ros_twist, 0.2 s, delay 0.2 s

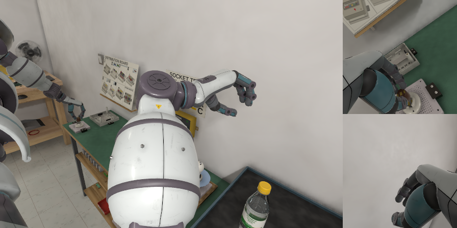R 649 -429 563, 71 -26 -65, 61 -23 76, 25, tips 22 35 153, 30 80 155, 6 81 155. L 455 697 97, 0 0 -100, -100 -9 0, 16, tips 22 -39 153, 34 -76 155, 8 -75 154. Base. Camera 190 -689 772, 57 69 -45, 78 -62 4

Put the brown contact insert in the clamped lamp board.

right_twist: {linear: {x: 0.000, y: 0.000, z: 0.000}, angular: {x: 0.00, y: 0.00, z: 0.00}}
right_gripper: {position: 0.025}
right_thumb: {thumb_x: 0.000, thumb_y: 0.000, thumb_z: 0.000}
right_index: {index_x: 0.000, index_y: 0.000, index_z: 0.000}
right_middle: {middle_x: 0.000, middle_y: 0.000, middle_z: 0.000}
left_twist: {linear: {x: -0.002, y: 0.002, z: -0.028}, angular: {x: 0.01, y: -0.02, z: 0.07}}
left_gripper: {position: 0.002}
left_thumb: {thumb_x: 0.000, thumb_y: 0.000, thumb_z: 0.000}
left_index: {index_x: 0.000, index_y: 0.000, index_z: 0.000}
left_middle: {middle_x: 0.000, middle_y: 0.000, middle_z: 0.000}
cmd_vel: {linear: {x: 0.000, y: 0.000}, angular: {z: 0.00}}
